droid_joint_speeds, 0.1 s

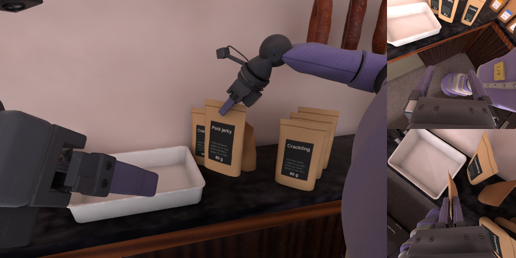R joints 94 97 -78 110 84 -66 -163, 356 -383 235, 61 -2 -79, -4 -100 0, 7. L joints 60 45 -22 131 -72 85 2, 267 46 304, 5 -79 -61, -98 -16 11, 68. Torso joints 441. Camera 118 144 406, 50 -79 -36, -85 -53 -2

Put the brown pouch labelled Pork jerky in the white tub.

[0.00, 0.01, 0.00, 0.01, 0.00, 0.00, 0.00, 0.90, 0.00, 0.00, 0.00, 0.01, 0.00, 0.00, 0.01, 0.00, 0.000]
